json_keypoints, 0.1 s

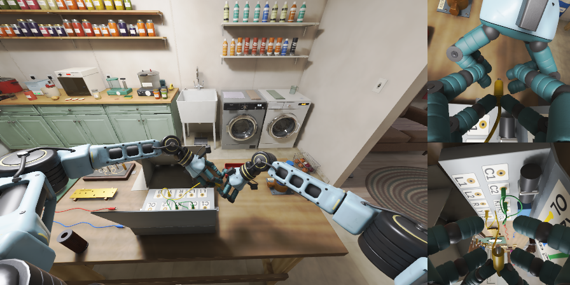R 489 114 176, -15 64 -75, -98 -22 1, 24, tips 19 -20 109, 19 20 109, -19 19 109, -19 -19 109. L 490 132 227, 13 -72 -68, -91 -36 21, 28, tips 19 22 131, 19 -22 131, -19 -9 128, -19 9 128. Base. Camera 138 28 673, 77 25 -59, 30 -95 0
{"right": {"points": [506.6, 37.6, 266.6, 510.1, 119.3, 176.1, 467.4, 109.7, 176.3], "thumb": [18.6, -20.0, 109.3], "index": [18.6, 20.1, 109.3], "middle": [-18.6, 19.0, 108.7], "ring": [-18.6, -19.4, 109.1]}, "left": {"points": [475.3, 218.4, 309.1, 468.7, 123.2, 232.5, 512.2, 140.4, 222.3], "thumb": [18.6, 22.3, 131.4], "index": [18.6, -21.8, 131.0], "middle": [-18.6, -9.3, 127.8], "ring": [-18.6, 9.2, 127.8]}, "base": [0.0, 0.0, 0.000]}

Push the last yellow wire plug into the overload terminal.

{"right": {"points": [506.9, 34.0, 272.5, 511.2, 114.8, 181.2, 468.4, 105.6, 181.5], "thumb": [18.6, -19.6, 109.1], "index": [18.6, 20.2, 109.2], "middle": [-18.6, 19.5, 109.0], "ring": [-18.6, -19.5, 109.4]}, "left": {"points": [475.3, 220.6, 310.0, 468.5, 126.0, 232.7, 511.8, 143.3, 222.5], "thumb": [18.6, 22.2, 131.6], "index": [18.6, -22.5, 131.5], "middle": [-18.6, -2.2, 124.3], "ring": [-18.6, 2.1, 124.4]}, "base": [0.0, -0.2, 0.000]}
